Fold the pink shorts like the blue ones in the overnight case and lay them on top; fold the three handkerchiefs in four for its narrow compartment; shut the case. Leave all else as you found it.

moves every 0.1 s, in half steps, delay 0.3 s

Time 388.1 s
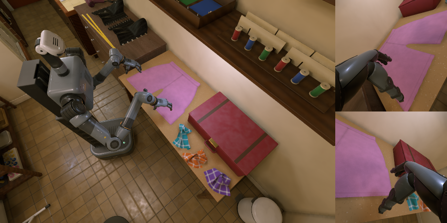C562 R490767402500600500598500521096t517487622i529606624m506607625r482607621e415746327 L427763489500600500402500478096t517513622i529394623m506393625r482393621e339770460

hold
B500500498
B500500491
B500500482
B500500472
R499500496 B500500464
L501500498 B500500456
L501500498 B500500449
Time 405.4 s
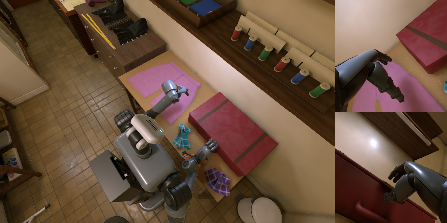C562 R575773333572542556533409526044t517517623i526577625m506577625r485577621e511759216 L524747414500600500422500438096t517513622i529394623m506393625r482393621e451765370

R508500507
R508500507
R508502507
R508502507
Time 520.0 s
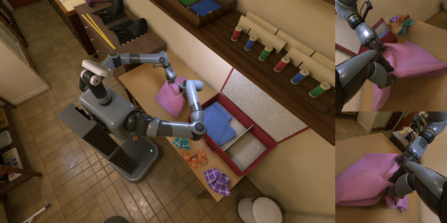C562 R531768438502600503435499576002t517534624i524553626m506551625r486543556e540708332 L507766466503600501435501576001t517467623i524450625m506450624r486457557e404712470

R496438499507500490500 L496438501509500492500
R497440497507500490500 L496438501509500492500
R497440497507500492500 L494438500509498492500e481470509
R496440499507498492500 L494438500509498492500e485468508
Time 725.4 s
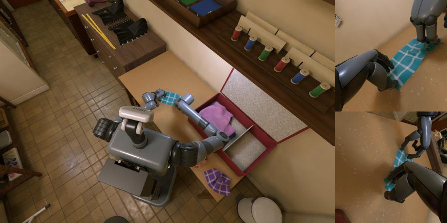C562 R530796420534593510419524553034t516521623i526572625m506572625r487540567e578735328 L489794445515597520440525424035t517479624i526428625m506428625r487459567e397761359

hold
hold
hold
R502500501
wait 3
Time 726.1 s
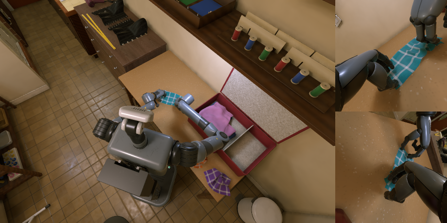C562 R531796420535593509419525553034t516521623i526572625m506572625r487540567e578735328 L489794445516597520440526424035t517479624i526428625m506428625r487459567e397762359

L500502500
R500502500
R500504500 L500504500
L500504500
R498504499 L500504500
L498504499
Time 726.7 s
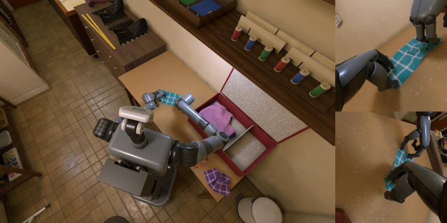C562 R531796420535593509419525553034t516521623i526572625m506572625r487540567e578735328 L489795445516597520440526424035t517479624i526428625m506428625r487459567e397762359

R501504498 L498506499
R500504500 Lt499500500
R500504500 Lt499500500
R499504502
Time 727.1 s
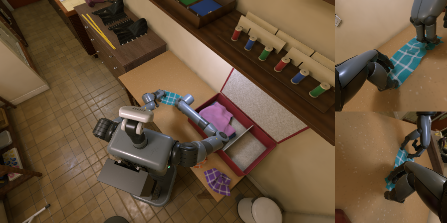C562 R531797420535593509419525553034t516521623i526572625m506572625r487540567e578735328 L489795445516597520440526424034t517479624i526428625m506428625r487459567e398762359

hold
R500502500
hold
hold
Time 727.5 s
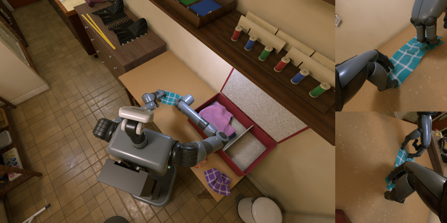C562 R531798420535593510419524553034t516521623i526572625m506572625r487540567e578736328 L489795445516597520440526424034t517478623i526428625m506428625r487459567e398762359

hold
R502504501
R504504501 L499504502
R508504502 L498504506t499501501
R510504501498500499500 L497504510
R512504501 L497506512
R514504502 L497506512t499501500
R514504502 L497506512
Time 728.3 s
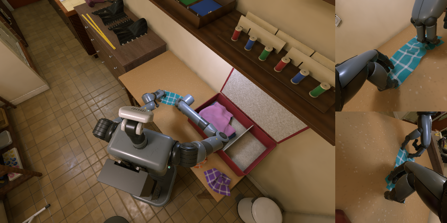C562 R531798420534593510419524553034t516521623i526572625m506572625r487540567e578735328 L489795445516597520440526424034t517478624i526428625m506428625r487459567e398762359

R513504504 L497506512
R514504502i500499500 L497504512
R516504503 L497504512
R514504502 L497506512t499502499
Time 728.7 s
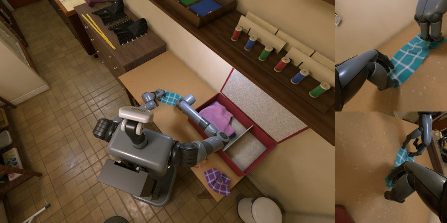C562 R533798420534594509419524553034t516521623i526573625m506572625r487540567e579735328 L489795447516597520440526424034t517478624i526428625m506428625r487459567e398761360

R514504502 L497506512
R512504501 L497504512
R512504503 L497504512
R512504501 L497504510
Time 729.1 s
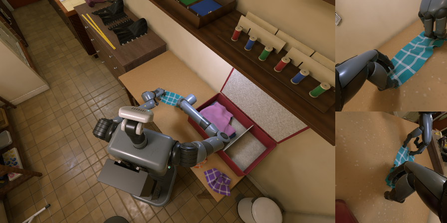C562 R535798420534594509419524553034t516521623i526572625m506572625r487540567e579734327 L488795449516597520440526424034t517479624i526428625m506428625r487459567e398761361

R512504501 L498504508t499500501
hold
hold
hold
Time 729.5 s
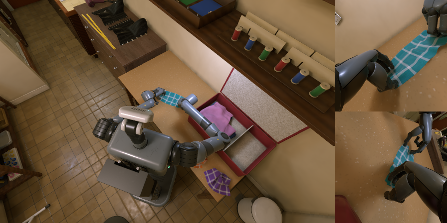C562 R537798421534594509419524553034t516521623i526572625m506572625r487540567e580734327 L488795451516597520440526424035t517480623i526428625m506428625r487459567e398760362

Ri500501500
Lt499499500
hold
R504500501 L499502504
R504494501 L499496504
R501486502 L499488504t499500500
R499482502 L500484500
R501478496499502502500 L499484502499506502500t501500500
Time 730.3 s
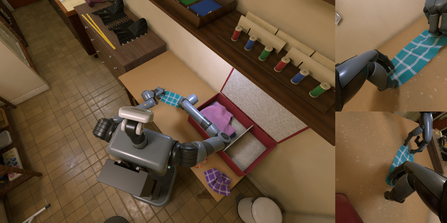C562 R538798420534594509419525553034t516521623i526572624m506572625r487540567e580734327 L488795451516597520440526424034t517478624i526428625m506428625r487459567e398760363

R506472493498502506500 L498488506499518504500
R508468494497502510500 L499492510496528505500
R509468492497504510500 L499492512494530507500
R509468492497504510500 L497490512496530507500
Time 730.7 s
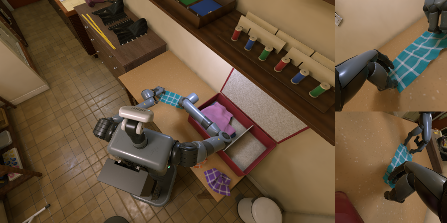C562 R538794420534594509419524554034t516521623i526572625m506572625r487540567e581732327 L488792451516597520439525425034t516478624i526428625m506428625r487459567e397759364

R509468490497504512500 L497492510496530505500
R511466491499504512500 L497490512494528505500
R509466492497504510500 L499492512494528507500
R509468492497504510500 L499490512496530507500
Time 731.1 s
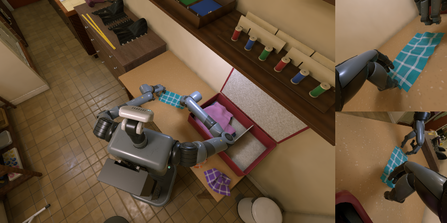C562 R540787419527596506419520555034t516521623i526572625m506572625r487540567e584729324 L488791453515598514423520440034t517478624i526428625m506428625r487459567e392750374

R510468493497504510500 L499492512496530507500
R509468492497504510500 L499490512496528507500
R509466492497504510500 L501490511496528505500
R517468486497504510500 L500494508496530505500
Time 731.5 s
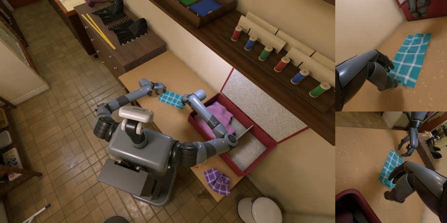C562 R542780417520598504419514557034t516521623i526572625m506572625r487540567e586726321 L488789455512599508410514459034t517478624i526428625m506428625r487459567e392741383

R529470479498504508500 L501502504498532506500
R539470474498506508500 L501506502498534506500
R541470472500506508500 L500508500499534504500
R539472474500506506500 L502506501501532504500
